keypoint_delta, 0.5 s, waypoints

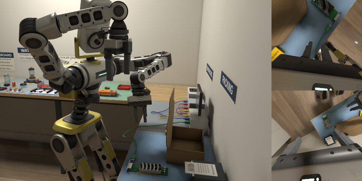R -58 168 819, 0 100 0, 44 0 90, 110. L 30 451 1077, 9 94 -32, -97 1 -23, 31. Base. Camera 596, 0 27 96, 100 -1 0

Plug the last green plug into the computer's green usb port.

R500500500 L485594406466499515467500476 B500500500
